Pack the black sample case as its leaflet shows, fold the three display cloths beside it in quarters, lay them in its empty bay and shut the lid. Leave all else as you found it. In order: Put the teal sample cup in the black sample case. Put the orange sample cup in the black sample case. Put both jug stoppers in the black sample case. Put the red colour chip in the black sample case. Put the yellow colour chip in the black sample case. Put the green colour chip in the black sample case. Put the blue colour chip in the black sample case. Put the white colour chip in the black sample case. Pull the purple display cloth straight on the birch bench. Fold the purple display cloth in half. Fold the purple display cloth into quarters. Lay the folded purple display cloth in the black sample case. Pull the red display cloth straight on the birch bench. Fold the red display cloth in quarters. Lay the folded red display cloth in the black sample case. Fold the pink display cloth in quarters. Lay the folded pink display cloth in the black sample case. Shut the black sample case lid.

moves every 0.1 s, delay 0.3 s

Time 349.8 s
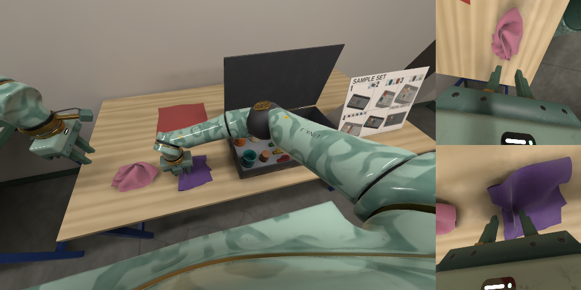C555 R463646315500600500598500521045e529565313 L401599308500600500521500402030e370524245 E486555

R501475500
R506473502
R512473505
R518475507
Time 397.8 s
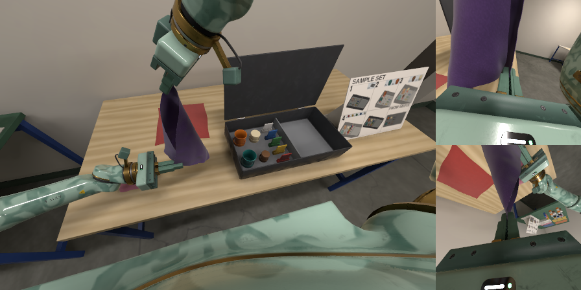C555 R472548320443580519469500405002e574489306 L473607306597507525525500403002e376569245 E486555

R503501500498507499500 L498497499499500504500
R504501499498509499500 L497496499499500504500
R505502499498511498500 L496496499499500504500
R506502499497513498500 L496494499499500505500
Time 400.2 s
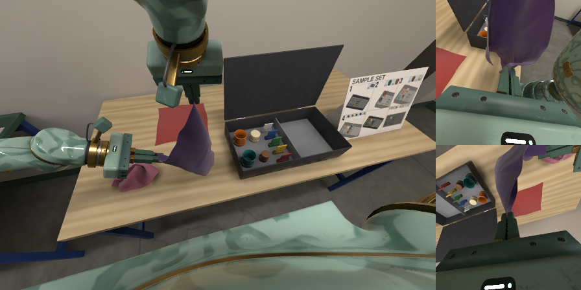C555 R488556319497594533400498497002e556476294 L460593303582554520523500403002e371527248 E486555

R509505499497516501500 L495492500498500507500e505483501
R509505498497516501500 L496492500498500507500e505484501
R508506498497515502500 L495492500498500507500e506482501
R508506499497515503500 L495492500498501507500e507480501
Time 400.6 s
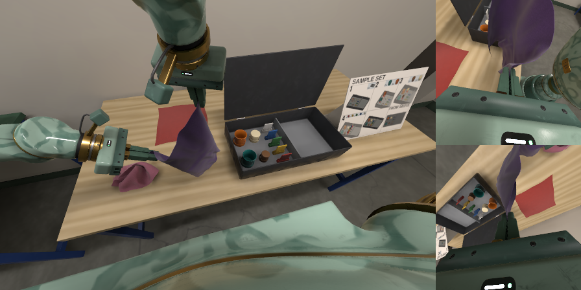C555 R492558318504596528402498521002e555476295 L458590303576563518523500403002e372519248 E486555

R509506499497516503500 L496492500498501507500e507482501
R509506499497516503500 L496492500499500508500e507483500
R508505499497515503500 L495491500499500508500e507484500
R508505499497515503500 L495492500498500507500e507486501
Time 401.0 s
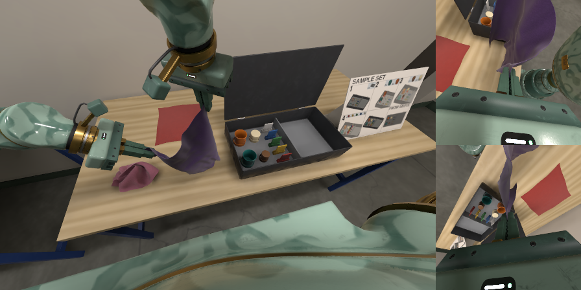C555 R495560318506597522410496543002e557477296 L456587303569571516522500402002e375511249 E486555

R509506499497516502500 L495492500498500507500e507486500
R509507499497516502500 L495492499498501507500e507486500
R508506499497516503500 L495491500498501507500e507487500
R508505498497516503500 L495491500499500508500e508487500
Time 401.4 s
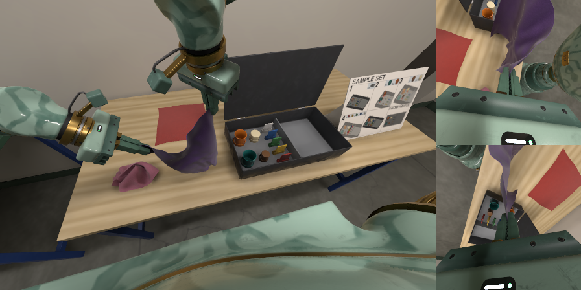C555 R499563318506598516423495563002e559478297 L453583303560578514522500403002e378504249 E486555

R508506498497515503500 L495492500499500508500e506489499
R508506499497515503500e512509509 L495491500498500507500e506489500
R508506499497516502500e512510509 L495491500498500507500e507490500
R508506499497516502500 L495492500498500507500e506491500
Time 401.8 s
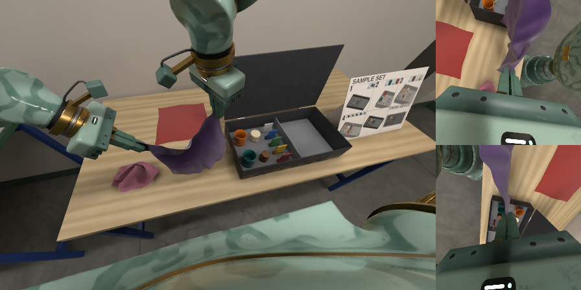C555 R502566317505599510440495580002e563480299 L451580303551585512522501402002e381499248 E486555

R507505499497514502500 L495492500498500507500e505492500
R506504499497513503500 L496492499499501506500e506493501
R506504499498512502500 L497494499499501506500e504495501
R506504499498510502500 L497494500499500505500e503497501
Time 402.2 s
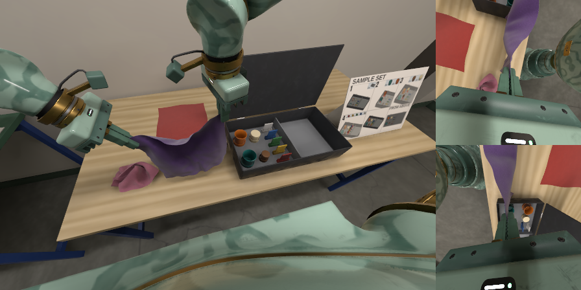C555 R505569317504600504460498591002e567483302 L449576304542590510522500402002e383495248 E486555

R504503499499508501500 L497495500499500504500e501499501
R503502499499507501500 L498496500499500503500e500500501
R502501500499505501500 Le499502501
L499499500500500501500
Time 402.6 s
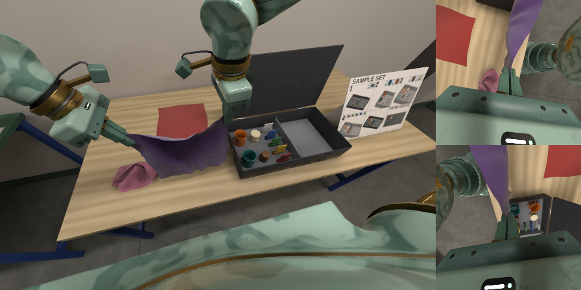C555 R508571317501600501474499597002e570484302 L447574304535593508521500402002e384494248 E486555

R501500500500501500500
L500499499
hold
hold
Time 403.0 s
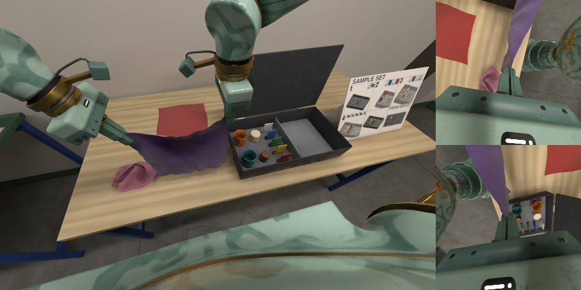C555 R508571317500600500479500598002e571485302 L447573304534594508521500402002e384494248 E486555

hold
hold
hold
hold
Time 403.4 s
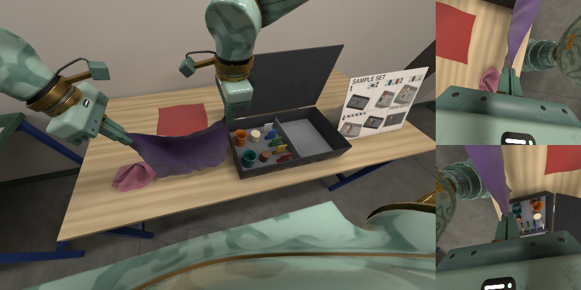C555 R508571317500600500479500598002e571485302 L447573304534594508521500402002e384494248 E486555

hold
hold
hold
hold
hold
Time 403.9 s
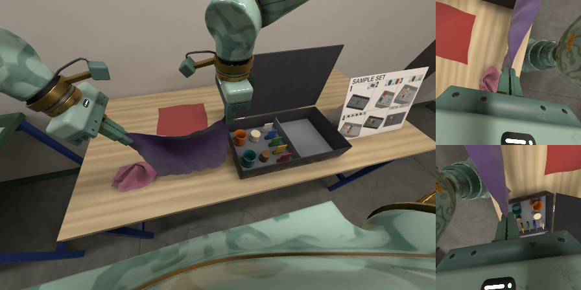C555 R508571317500600500479500598002e571484302 L447573304534594508521500402002e384494248 E486555

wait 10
R500501498 L500500499e497505500
R501502497 L500502497e495508500
R501504495 L501504495e494508500
R502506493 L501506493e494508499
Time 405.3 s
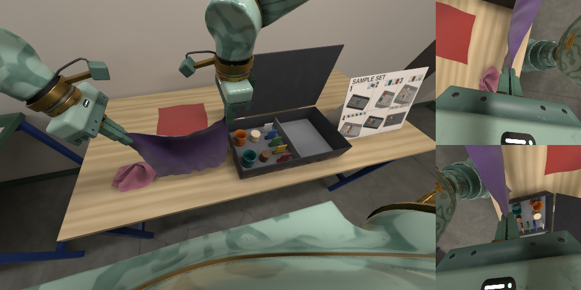C555 R508571317500600500479500598002e571485302 L447573304534594508521500402002e384495248 E486555

R503509490 L501508490e493511499
R504510488 L502511488e491513498
R504512487 L502512486e491514498
R504513486 L502513485e490517498
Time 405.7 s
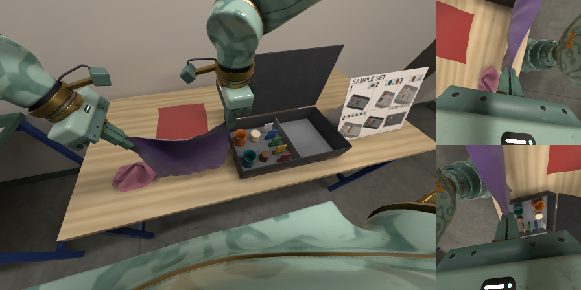C555 R509574314500600500479500598002e571485303 L447576301534594508521500402002e381499248 E486555

R503513487 L502512487e491517499
R503513490 L501512490499501500500e493516501
R502512495 L500512494e495513502
R501511500 L500511499e496512503
